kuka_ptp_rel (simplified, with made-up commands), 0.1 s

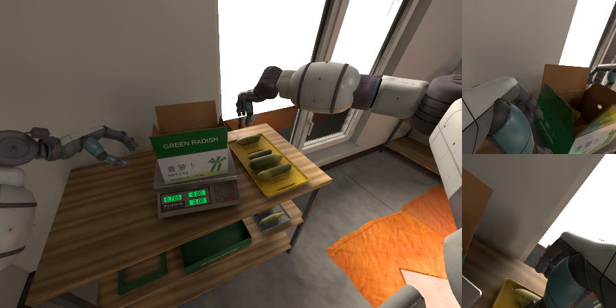R joints 109 62 -97 94 58 -49 48, 837 -406 244, 16 0 -99, 99 -6 16, 54, tips 22 21 153, 30 95 155, 6 95 154. L joints 53 29 -17 102 73 -73 26, 729 89 270, -16 -70 -70, -94 33 -11, 57, tips 21 -19 153, 30 -96 155, 6 -96 154. Torso joints 526. Base. Head -24 39. Camera 159 -35 651, 71 -32 -63, -41 -91 0

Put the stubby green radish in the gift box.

R: PTP_REL {A1 -1.63, A2 -0.56, A3 0.01, A4 -2.74, A5 -0.52, A6 2.90, A7 -1.16}
R: GRIP(53.6)
L: GRIP(57.1)
